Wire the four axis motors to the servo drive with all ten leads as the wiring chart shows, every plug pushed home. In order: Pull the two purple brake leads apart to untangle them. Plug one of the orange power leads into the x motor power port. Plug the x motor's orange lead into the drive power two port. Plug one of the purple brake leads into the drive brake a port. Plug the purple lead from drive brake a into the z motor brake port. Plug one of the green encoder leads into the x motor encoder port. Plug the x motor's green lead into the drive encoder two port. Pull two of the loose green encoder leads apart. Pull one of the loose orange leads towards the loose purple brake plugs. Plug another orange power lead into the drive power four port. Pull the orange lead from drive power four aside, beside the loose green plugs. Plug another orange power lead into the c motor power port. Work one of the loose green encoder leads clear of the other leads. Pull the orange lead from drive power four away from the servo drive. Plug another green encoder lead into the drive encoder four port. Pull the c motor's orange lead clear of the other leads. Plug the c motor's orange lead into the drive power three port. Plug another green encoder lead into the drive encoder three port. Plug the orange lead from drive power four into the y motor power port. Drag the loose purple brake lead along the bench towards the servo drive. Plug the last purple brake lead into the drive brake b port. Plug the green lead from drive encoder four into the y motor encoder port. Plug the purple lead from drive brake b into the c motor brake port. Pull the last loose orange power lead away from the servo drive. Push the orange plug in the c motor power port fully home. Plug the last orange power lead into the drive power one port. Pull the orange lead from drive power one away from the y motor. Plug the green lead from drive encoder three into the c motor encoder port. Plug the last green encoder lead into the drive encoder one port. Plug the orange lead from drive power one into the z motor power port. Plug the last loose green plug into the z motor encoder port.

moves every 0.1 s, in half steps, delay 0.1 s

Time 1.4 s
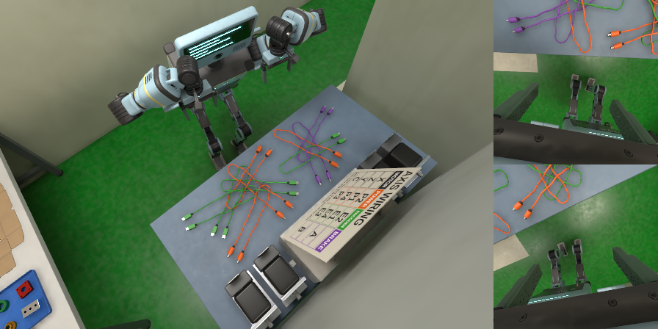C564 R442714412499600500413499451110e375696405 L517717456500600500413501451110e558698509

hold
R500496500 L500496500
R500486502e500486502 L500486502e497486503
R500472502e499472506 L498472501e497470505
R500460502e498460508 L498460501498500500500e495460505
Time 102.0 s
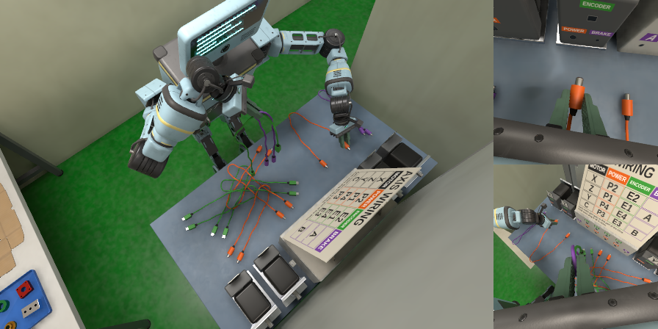C564 R499665371561579500501499400006e415673341 L601783411527587458416499445019e580723511

L596508553500486498500
L596512538499488498500
L591518524500490500500
L575522506500494500500
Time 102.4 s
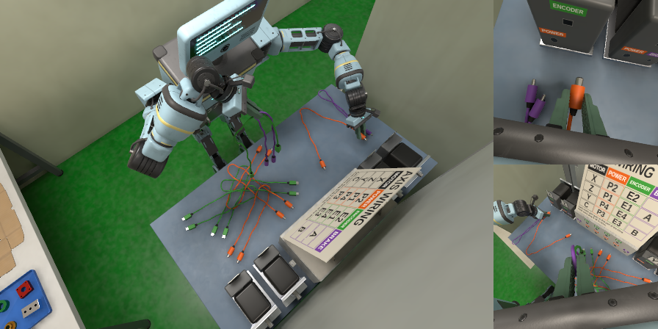C564 R499665371561579500501499400006e415673341 L622786421531586460422499437019e580723513

L554524491
L532522485e503508470
L516514485e504502476
L506506491
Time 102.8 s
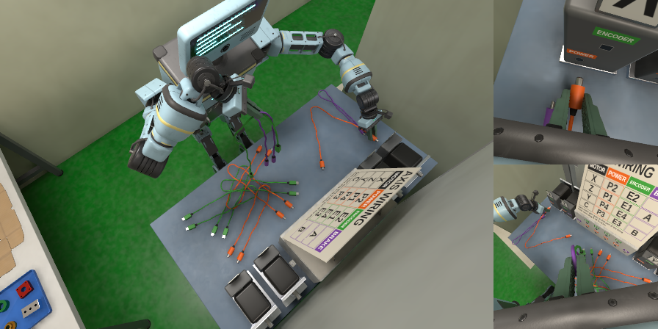C564 R499665371561579500501499400006e416673341 L632790420532586461423499436019e580725508

hold
hold
hold
hold
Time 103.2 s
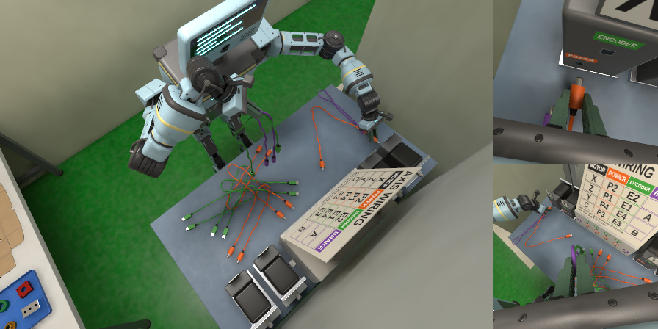C564 R499665371561579500501499400006e416673341 L633791418532586461423500436019e580725506

hold
hold
hold
hold
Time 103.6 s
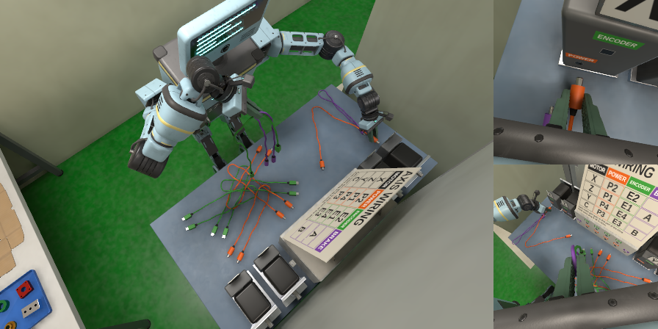C564 R499665371561579500501499400006e416673341 L633791418532586461423500436019e580725506

hold
hold
L504500499
L507500496
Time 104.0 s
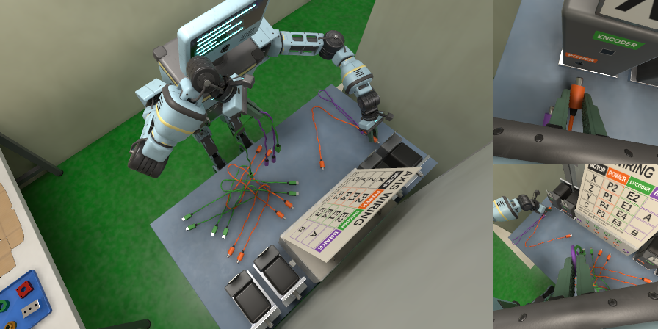C564 R499665371561579500501499400006e416673341 L633791418532586461423500436019e580725506

L508500494
L509498496
L509498496502498500500
L508500494
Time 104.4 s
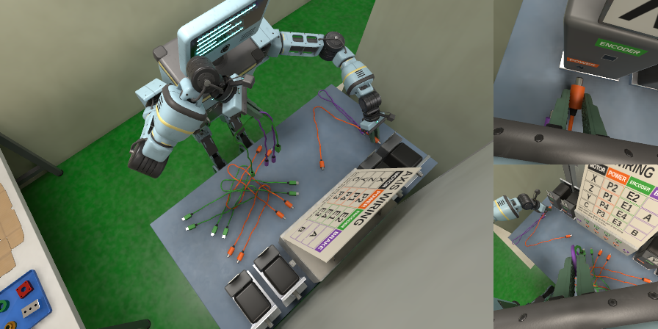C564 R499665371561579500501499400006e416673341 L635791418532586461423500436019e581725505

L508500494
L507500496
L508500494
L508500494
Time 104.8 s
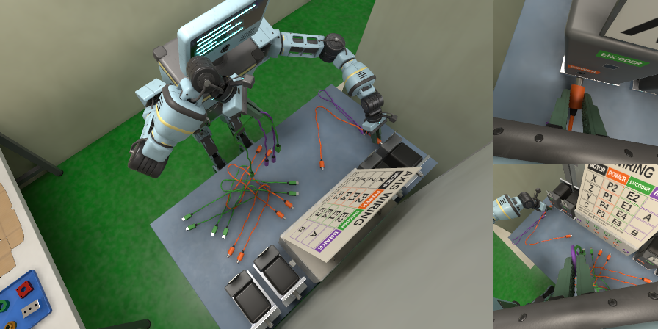C564 R499665371561579500501499400006e416673341 L637791416532587462424500435019e581726502

L508500494
L506500493
L506500491
L508500492
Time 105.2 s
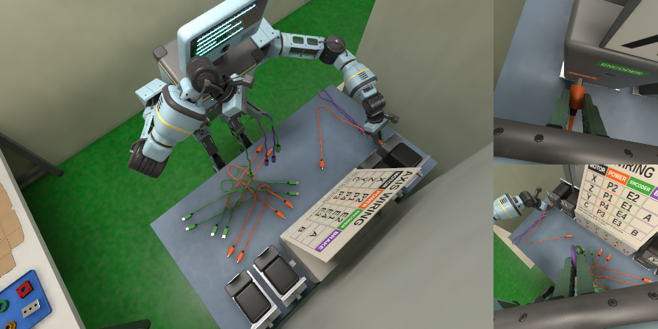C564 R499665371561579500501499400006e416673341 L638791415532587462424500435019e581726499

L511502490
L511502488499500498500
L511502490
L513502489
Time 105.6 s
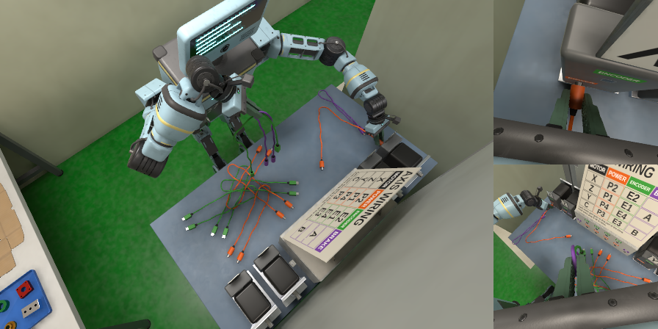C564 R499665371561579500501499400006e416673341 L639791414532587462423500436019e581727498

L514502485497500497500
L516502483
hold
hold
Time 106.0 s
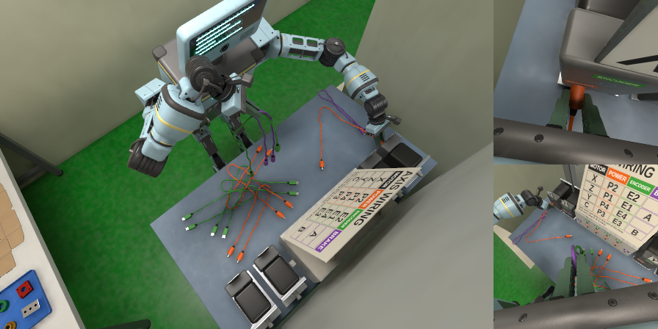C564 R499665371561579500501499400006e416673341 L640791413532587462423500436019e581727496

hold
hold
hold
hold
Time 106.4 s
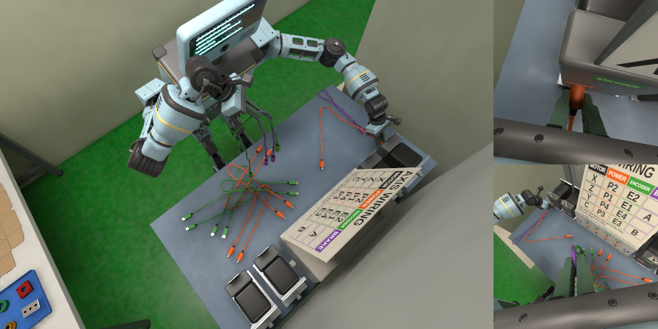C564 R499665371561579500501499400006e416673341 L640791413532587462423500436019e581727496

hold
hold
hold
hold
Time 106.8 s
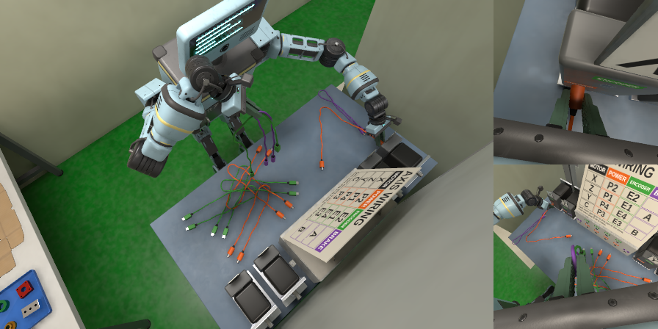C564 R499665371561579500501499400006e416673341 L640791413532587462423500436019e581727496

hold
hold
hold
hold
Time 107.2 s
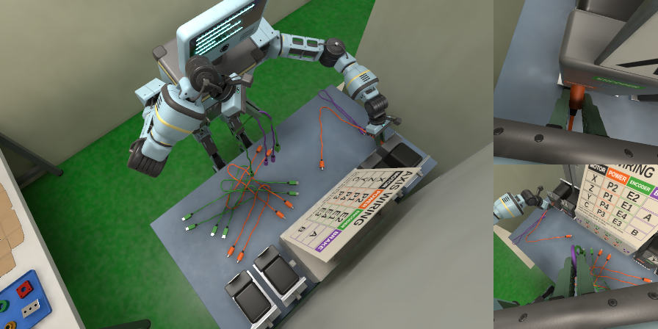C564 R499665371561579500501499400006e416673341 L640791413532587462423500436019e581727496

hold
hold
hold
L508502492
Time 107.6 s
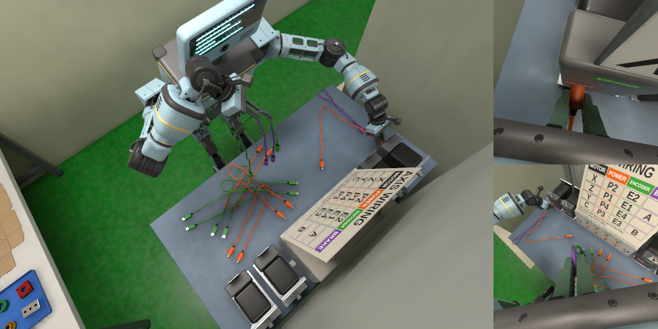C564 R499665371561579500501499400006e416673341 L640791413532587462423500436019e581727496

L505502495497500497512
L502500499
L500500500
hold
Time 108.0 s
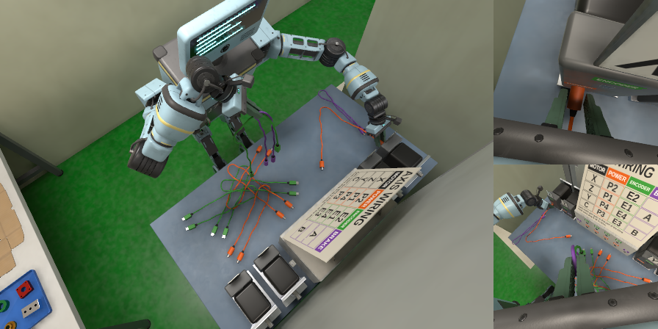C564 R499665370561579500501499400006e416673341 L640791412533586461423500436031e581727497

L497496503
L494488507
L489476512
L475462519
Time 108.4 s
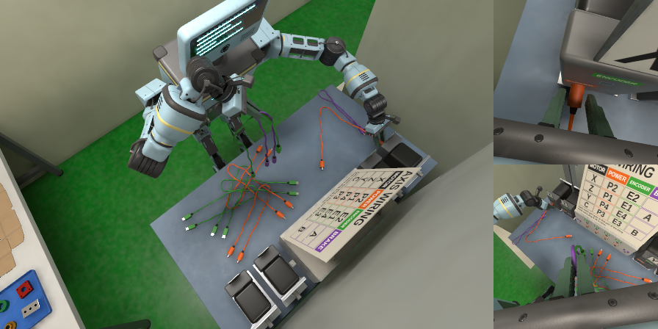C564 R499665371561579500501499400006e416673341 L639789413533586461423500436031e581726501

L457454524500504500500
L432460524500510500500
L411472519501516502500e494476558
L396486503501522502500
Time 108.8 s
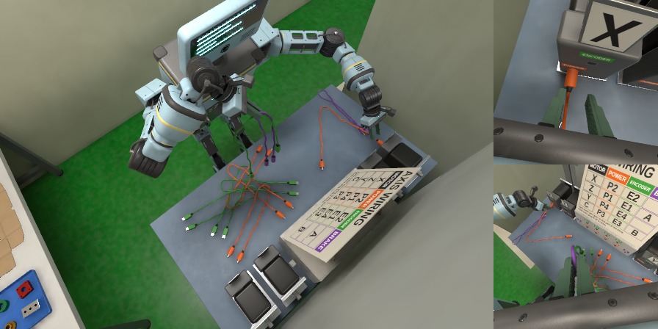C564 R499665371561579500501500400006e416673341 L630781418532585459421500438031e580722510

L393492484502528500500
L395498460502534500500
L399500442501538502500
L399502434501540502500e508502461
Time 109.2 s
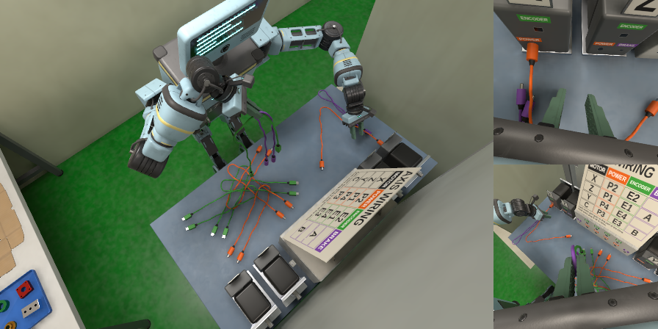C564 R499665371561579500501499400006e416673341 L604779413521586454409501459031e580721513

L399504434501540502500
L399508440500536500500
L401520449500532500500
L415530459500522500500
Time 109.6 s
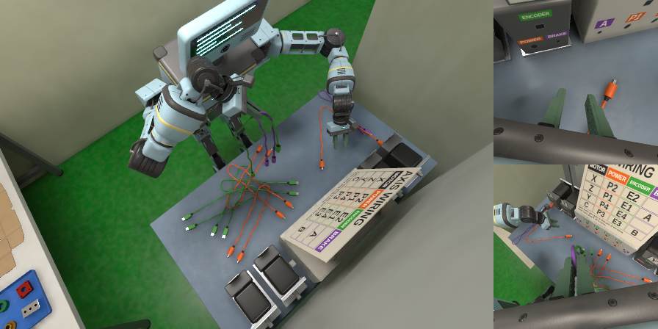C564 R499665371561579500501499400006e416673341 L585780401509587451401500483031e581722505

L433538469500514500500
L457534481500508502500
L482522489500504502500
L495510497
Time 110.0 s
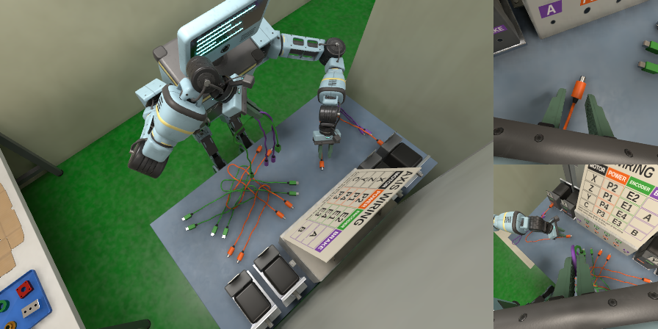C564 R499665371561579500501499400006e416673341 L570787394502587450400500496031e581727497

L500504500
hold
hold
hold
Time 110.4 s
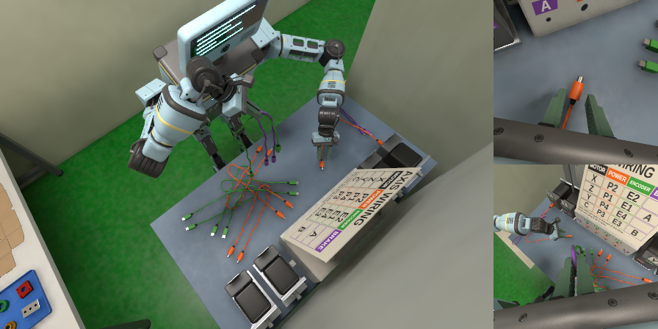C564 R499665371561579500501499400006e416673341 L569788393501587450400499496031e580728496

hold
hold
hold
hold
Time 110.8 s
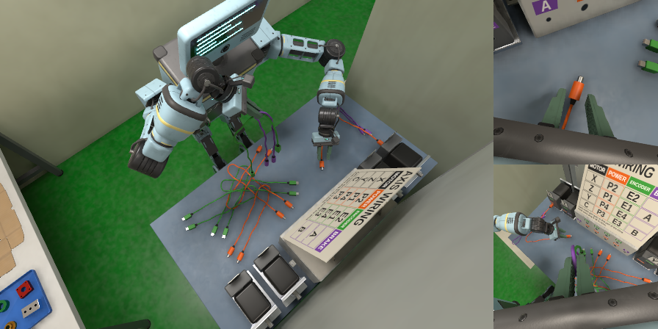C564 R499665371561579500501499400006e416673341 L569788393501587450400499496031e580728496

hold
hold
hold
hold
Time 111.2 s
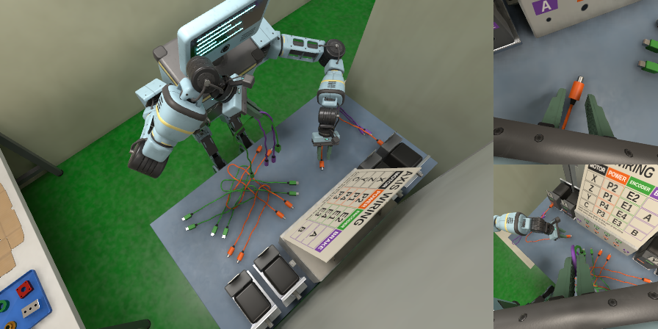C564 R499665371561579500501499400006e416673341 L569788393501587450400499496031e580728496

hold
L499506498500506500500
L498514493500510500500
L497524489500514500500e499502485
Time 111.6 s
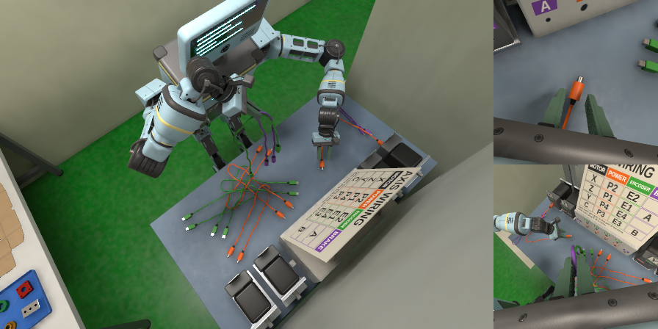C564 R499665371561579500501499400006e416673341 L569789393500587450400500499031e580729496

L497530487500516500500
L499530489500512500500
L498530493
L499522496
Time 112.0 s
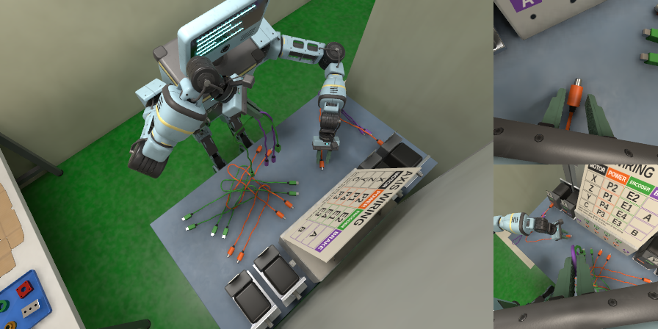C564 R499665371561579500501499400006e416673341 L569794391495587450400499508031e580730493

L499514498
L500508500500500498500
hold
hold
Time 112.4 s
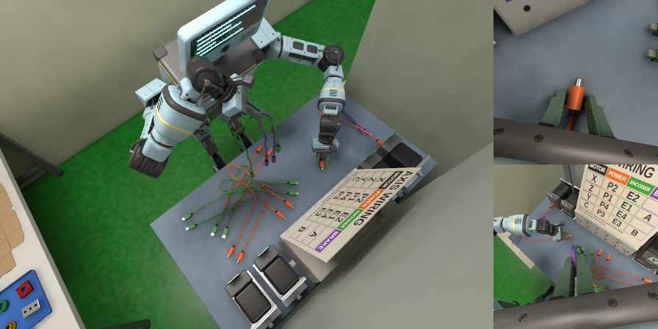C564 R499665371561579500501499400006e416673341 L569798390496587450400500508031e580732492

hold
L500500500500500500469
hold
hold
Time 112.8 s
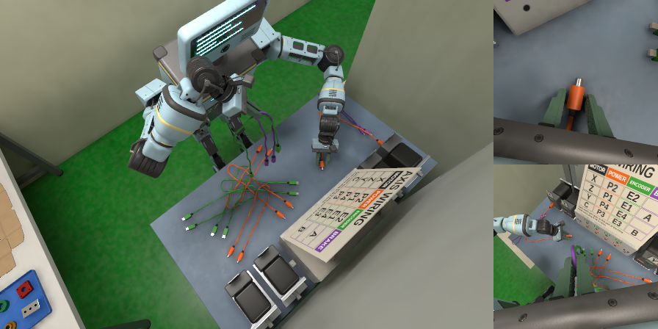C564 R499665371561579500501499400006e416673341 L569798390496587450400500508020e580732492

hold
hold
hold
hold
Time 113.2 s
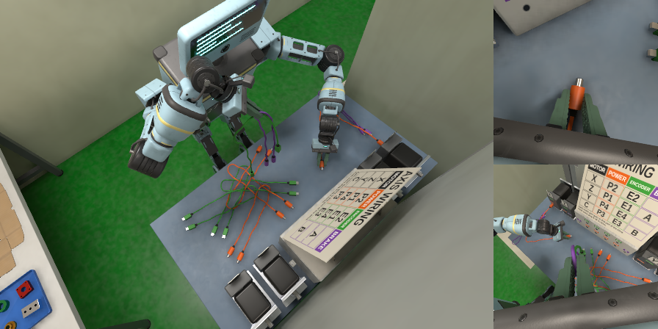C564 R499665371561579500501499400006e416673341 L569798390496587450400500508019e580732492

hold
hold
hold
hold
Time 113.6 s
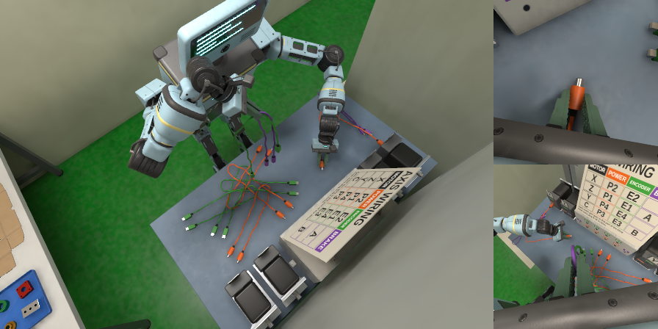C564 R499665371561579500501499400006e416673341 L569798390496587450400500508019e580732492

hold
hold
hold
L500498500
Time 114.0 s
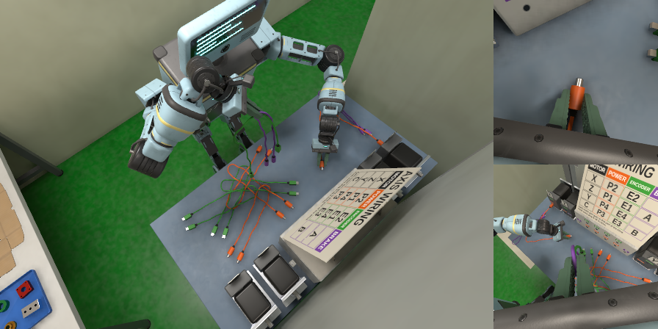C564 R499665371561579500501499400006e416673341 L569798390496587450400500508019e580732492

L501494504
L500484508
L497468505500496500500
L491454494500490502500
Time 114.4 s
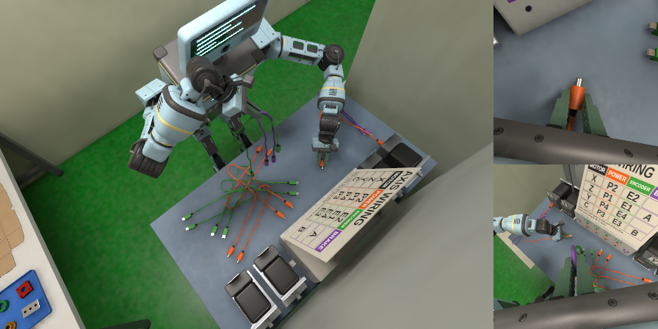C564 R499665371561579500501499400006e416673341 L569796391496587450400500508019e580730494

L479450468500478500500
L465452442500466500500
L456466429500454500500e487500412
L452480426500446500500e478506398
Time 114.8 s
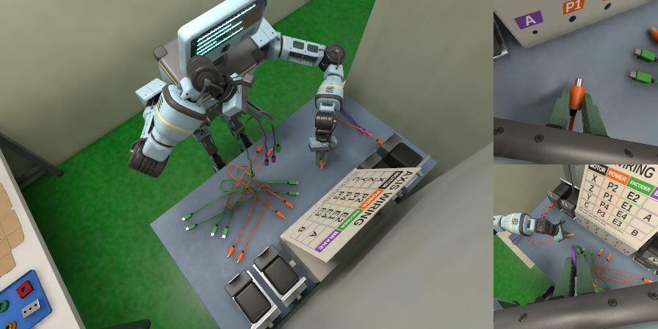C564 R499665371561579500501499400006e416673341 L563785383506587450401500488019e579729482

L452492426500444500500e465514390
L454504429500444500500e454520388
L459510422500452500500e442518391
L467518418500462500500e437516398
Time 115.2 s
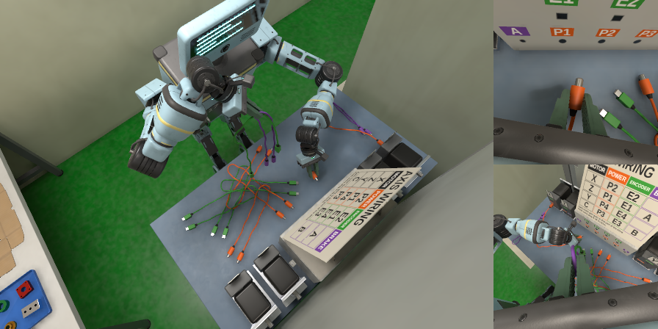C564 R499665371561579500501499400006e416673341 L553784367525587457414500449019e569733457

L485522426498476500500
L500528442498486500500
L512522462
L512516478
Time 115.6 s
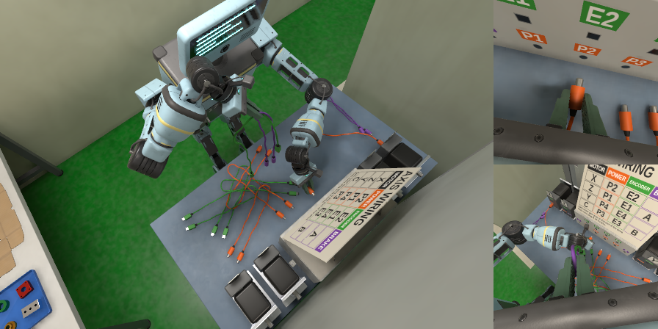C564 R499665371561579500501499400006e416673341 L550790352532587462424500435019e559735445

L508508492
hold
hold
hold
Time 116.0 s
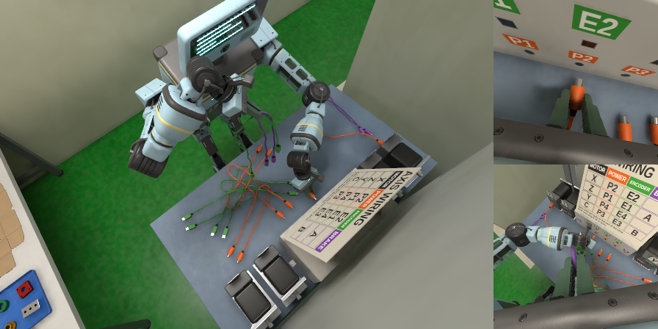C564 R499665371561579500501499400006e416673341 L552791350532587461424499435019e559736444

hold
hold
hold
hold
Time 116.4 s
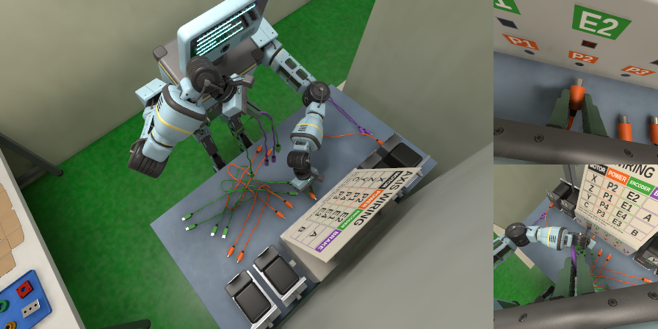C564 R499665371561579500501499400006e416673341 L552791350532587461424499436019e559736444

hold
L502500500
L507500498
L508500494
L508498494500498500500
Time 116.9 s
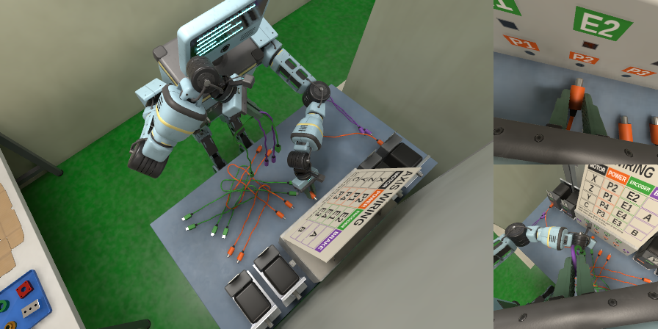C564 R499665371561579500501499400006e416673341 L553791350532587461424500435019e559736444

L508498494
L510498494
L508498494
L508498494
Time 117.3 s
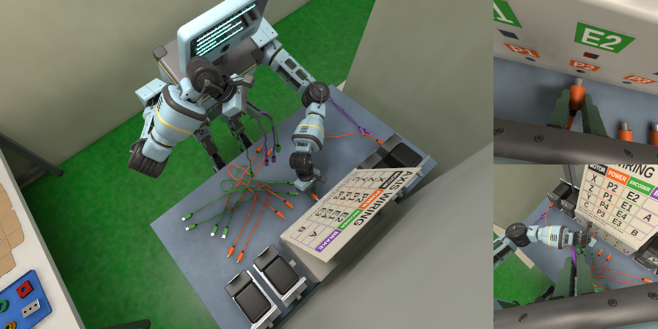C564 R499665371561579500501499400006e416673341 L554791348532587462424500435019e558735443

L508498492
L508500492
L508500492
L508500492
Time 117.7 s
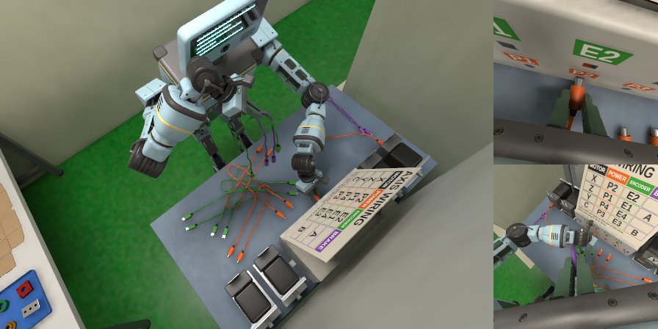C564 R499665371561579500501499400006e416673341 L556791346532587462424500435019e557735442

L508500492
L509500490
L512500486499500498500
L512500486497500497500
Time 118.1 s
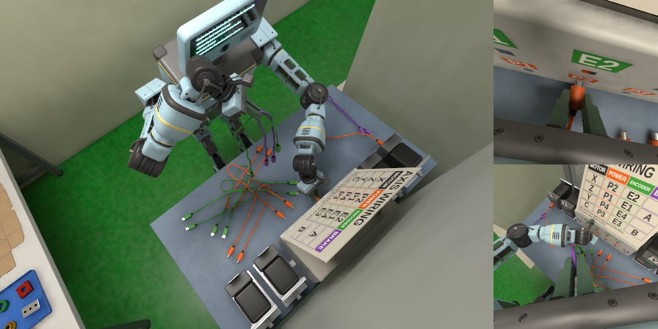C564 R499665371561579500501499400006e416673341 L557791345532587462424500435019e556735441

L514500485
L516500483
L516500483
L512500486
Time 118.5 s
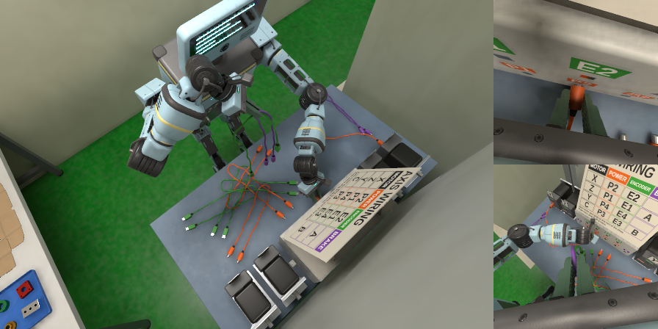C564 R499665371561579500501499400006e416673341 L558791344532587462424500435019e555735440

hold
hold
hold
hold
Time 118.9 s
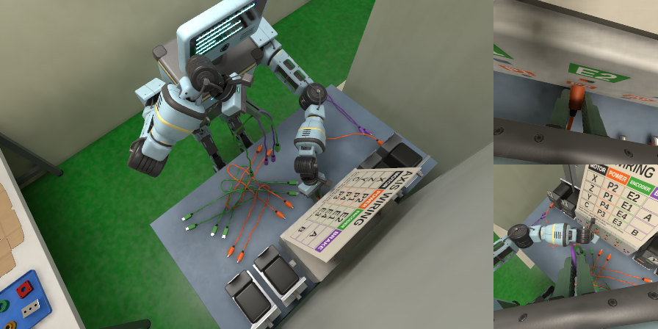C564 R499665371561579500501499400006e416673341 L558791344532587462424500435019e555735440

L509500490
L506500493497500497512
L503500497
L497502503
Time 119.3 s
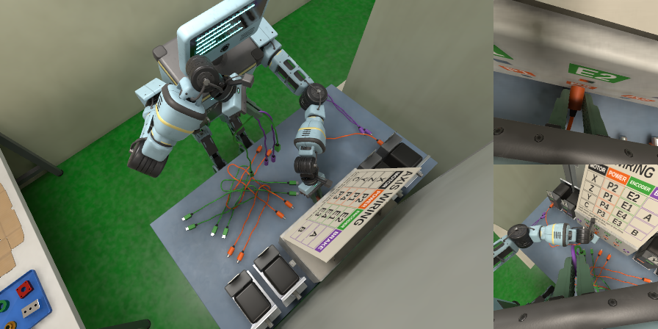C564 R499665371561579500501499400006e416673341 L559790343533586461424500435031e555735440

hold
L497496503
L494486507e509488504
L490472514e518482511
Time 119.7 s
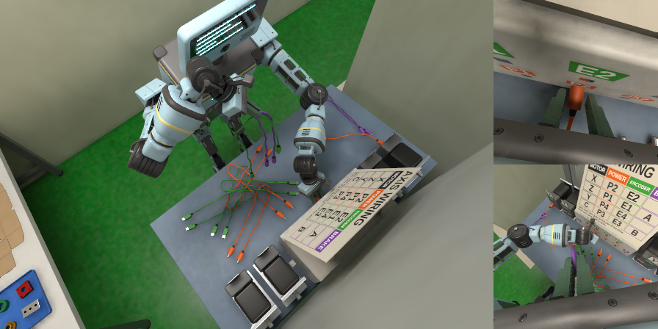C564 R499665371561579500501499400006e416673341 L558790344533586461424500435031e556735441

L485456529e528480521
L482446547
L489440569500502500500
L495448587500504502500
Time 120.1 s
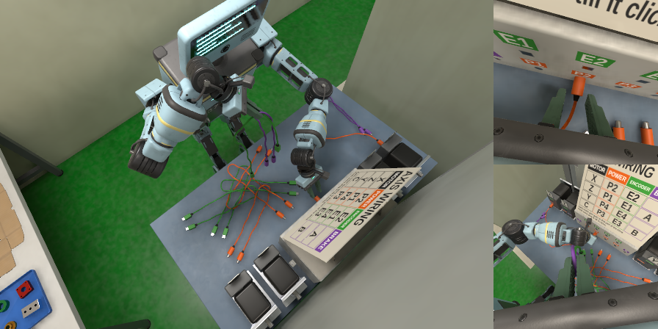C564 R499665371561579500501500400006e416673341 L555780352533585460424500435031e564730449

L511458596500504502500
L530468596502506500500e551480587
L554482591502508500500e546480596
L572492586502508500500e540486605
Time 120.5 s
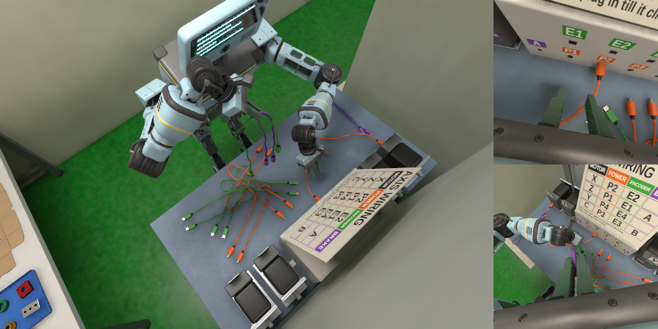C564 R499665371561579500501499400006e416673341 L559771373531585459421499439031e576726468

L580500584502508500500e531490607
L583500582502508500500e523488607
L583500582502508500500e515486605
L583500580500508500500e509484605
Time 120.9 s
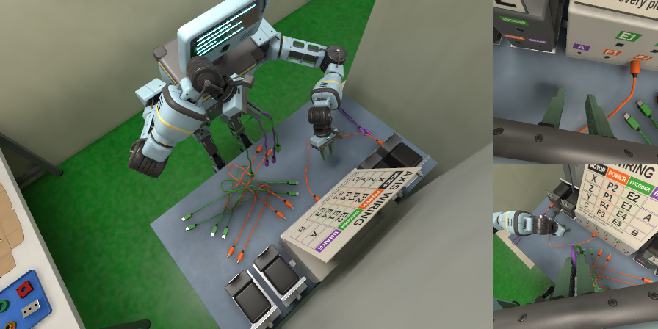C564 R499665371561579500501499400006e415673341 L576771391529586458417500444031e581724492

L583500580500510500500
L583500582502510500500
L583500582502508500500
L583502582500508500500
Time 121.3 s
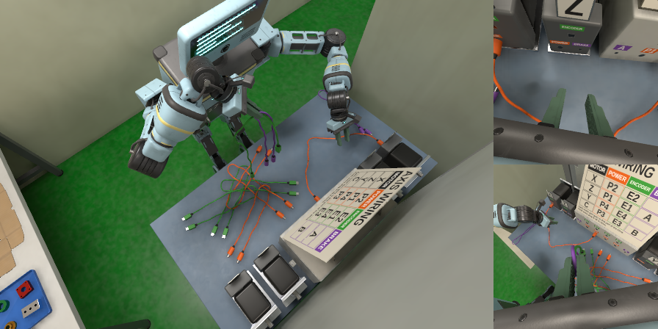C564 R499665371561579500501499400006e416673341 L594771409525586456414500450031e580720512

L581504580500508500500
L579510579502508500500
L572526575502506500500
L563546571500506500500
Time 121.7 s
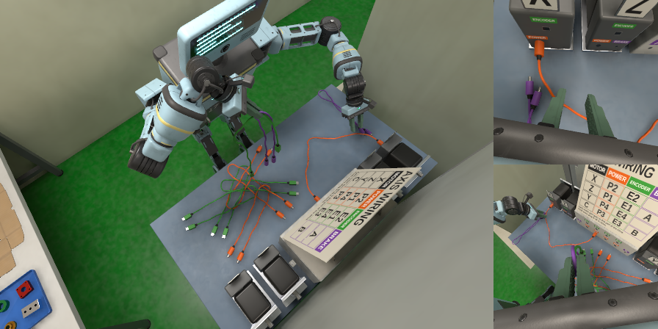C564 R499665371561579500501499400006e416673341 L612773426522587455411500455031e577718525

L550560558
L538562544500502500500
L522550526e500502502
L512532511
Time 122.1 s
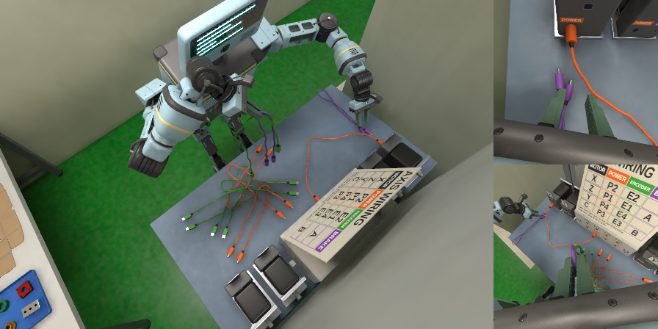C564 R499665371561579500501499400006e416673341 L621784437521587455410499457031e575720529

L504512501
hold
hold
hold
